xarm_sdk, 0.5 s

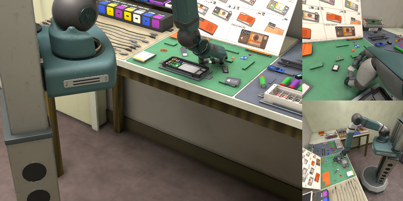R 580 281 -3, 10 53 -84, 98 -18 1, 10, tips 18 29 107, 17 65 108, 6 43 74. Base. Camera -99 -1131 767, 26 82 -51, 95 -30 0
arm.set_servo_cartesian([580.2, 280.9, -2.6, 179.6, -32.5, 79.9])
arm.set_gripper_position(88)
arm.move_thumb(17.7, 29.3, 106.6)
arm.move_index(17.5, 65.2, 107.7)
arm.move_middle(6.5, 43.4, 74.5)
base.move(0.0, 0.0, 0.0)

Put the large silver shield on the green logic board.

arm.set_servo_cartesian([580.3, 280.9, -2.7, 179.5, -32.5, 79.8])
arm.set_gripper_position(1)
arm.move_thumb(17.8, 34.8, 106.8)
arm.move_index(18.9, 55.0, 107.8)
arm.move_middle(6.5, 43.5, 74.7)
